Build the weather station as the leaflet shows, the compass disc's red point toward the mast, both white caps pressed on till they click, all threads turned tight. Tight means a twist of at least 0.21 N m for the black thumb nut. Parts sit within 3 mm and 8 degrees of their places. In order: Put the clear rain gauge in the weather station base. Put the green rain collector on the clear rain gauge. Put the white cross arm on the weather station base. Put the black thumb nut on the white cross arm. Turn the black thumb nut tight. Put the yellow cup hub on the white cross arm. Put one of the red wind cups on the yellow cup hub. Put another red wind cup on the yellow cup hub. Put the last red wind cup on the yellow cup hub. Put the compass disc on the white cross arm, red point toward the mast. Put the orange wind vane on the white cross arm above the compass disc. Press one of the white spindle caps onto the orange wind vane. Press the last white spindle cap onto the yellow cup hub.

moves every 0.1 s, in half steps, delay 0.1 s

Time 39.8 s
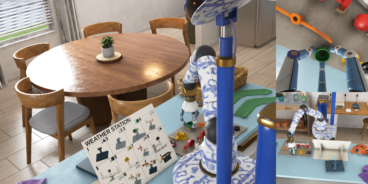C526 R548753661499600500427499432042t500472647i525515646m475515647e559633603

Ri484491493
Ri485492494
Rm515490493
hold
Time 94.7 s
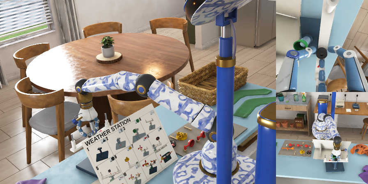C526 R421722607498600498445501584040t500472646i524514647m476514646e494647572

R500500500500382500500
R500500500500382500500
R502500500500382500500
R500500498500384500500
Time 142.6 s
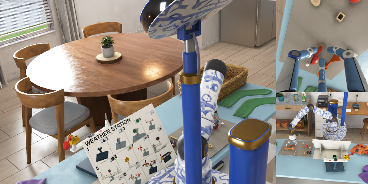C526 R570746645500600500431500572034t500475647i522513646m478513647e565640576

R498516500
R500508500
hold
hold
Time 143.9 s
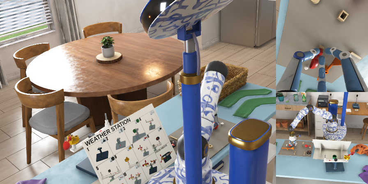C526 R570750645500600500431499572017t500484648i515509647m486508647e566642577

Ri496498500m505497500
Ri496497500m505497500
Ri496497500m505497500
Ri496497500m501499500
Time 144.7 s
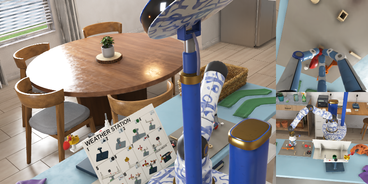C526 R570750645500600500431499572008t500483647i508505647m492505647e566642577

Rm510493494
Rm507493495
Rm506493496
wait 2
R500478500
R498454500
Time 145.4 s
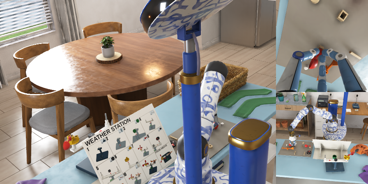C526 R570750645500600500431499572006t500483647i508504646m494505646e566642577

R492434500500502500500
R482418501500504502500t500509496i493495495m507492495
R458410500498506502500
R434410501498506502500t500511495i492493494m509491494
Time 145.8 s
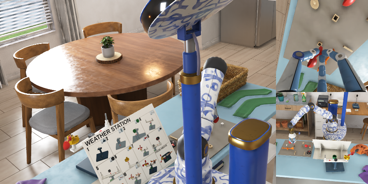C526 R568736645499600501432499573006t500483647i507504646m494504646e564635573

R412424501498506502500t500512495i491493494m510491493
R398442501498506502500t500512494m511490492
R390458502498506502500
R384466502498506502500t500510495i493494495m508491494
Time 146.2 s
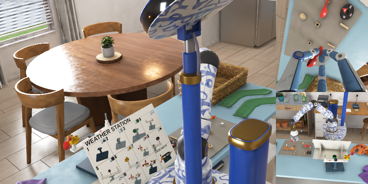C526 R550720645499600500435499576005t500484647i507504645m494504646e554626569

R382474502498508502500t500509496i495495496m506493495
R382478502498508502500t500510496i494494496m508492495
R382478502498506502500t500512495i492493495m509491494e457504512
R382478502498506502500t500513494i491492494m510490493
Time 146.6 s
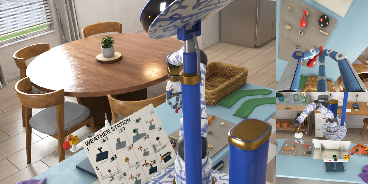C526 R524713645498600499440500580005t500483647i507504645m494504646e542624570

R384478498500506502500t500512494i492493494m509491493
R380478494500506502500t500510495i494494495m507492494
R383476486500506502500t500509496i496495497m506493496
R385476478500506504500
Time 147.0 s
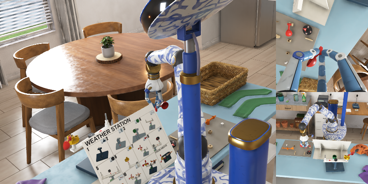C526 R498708644497600498443500583005t500483647i507504645m494504646e531626573

R386476466500506504500t500511495i495494497m507492496
R390476458500506502500t500512494i494493495m508491494
R394476452498506502500t500511495i496494497m506492495
R397478445498506502500t500510495
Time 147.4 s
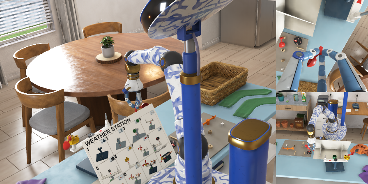C526 R473703637495600497448500585005t500483647i507504646m493504647e520625571

R401478437500506502500t500509496i496495497
R401476431500506504500t500510495e465490478
R406476429498506504500e467494480
R406478429498506502500e461496480
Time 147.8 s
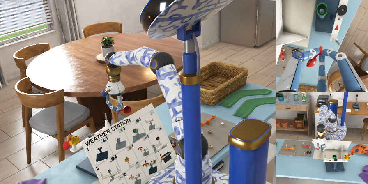C526 R453699625494600497451500587006t500483647i507504646m493504647e511623567

R408478429500506502500
R406480427500506502500
R406482427498506502500
R406486429498506504500t500511494i496494496
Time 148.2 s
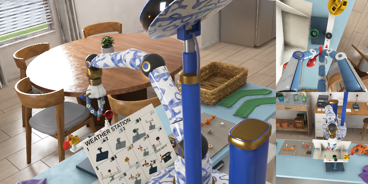C526 R430693607492600496456500590006t500483646i507504646m493504647e501623562

R411498431500506504500t500512494i494493496m507491494
R421510438500504502500t500511495i496494497m506492495
R446520459500504502500t500510496m505493496
R471526478t500511495i495494496m507492495
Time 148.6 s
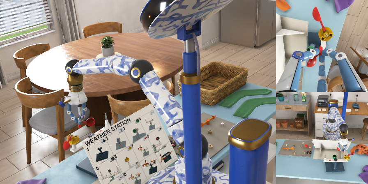C526 R411693591491600496460500592005t500483646i507503646m493504646e489627557

R490518491i497495497m505493496
hold
hold
hold
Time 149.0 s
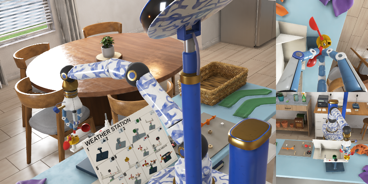C526 R407697588490599496461500592006t500483646i508503646m493504647e487628557

R502508504500490500500
R502514508498484500500
R500514508498488500500
R500510502
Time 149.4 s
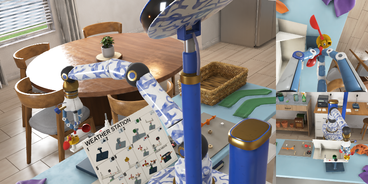C526 R407698589491599495455501589006t500484646i508503646m493504647e487629558

R500508498
R500508500
hold
Rm507492495
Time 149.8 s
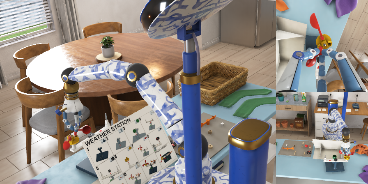C526 R407701589491599494453501589006t500484646i508502645m493504647e486630559

hold
Ri496498498m507491494
R500502500
R500510500500496496500
R500518500500494494500
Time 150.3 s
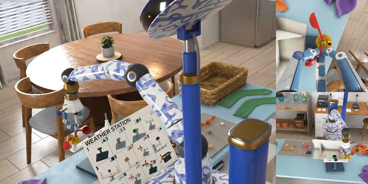C526 R407701590491599494453501589005t500485646i508502645m493504647e486630559

R498514500
R500504500500498498500
hold
Ri496499498m508490494
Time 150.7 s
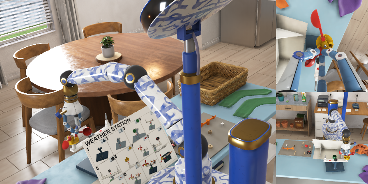C526 R407703589494600494451502587005t500485646i508502645m492504647e484632559

Rt500507497i497499499m506493496
Rt500502499i499500500m502497499
Rt500499500i501500500m499500500
R502500498t500499500i501500500m499501500
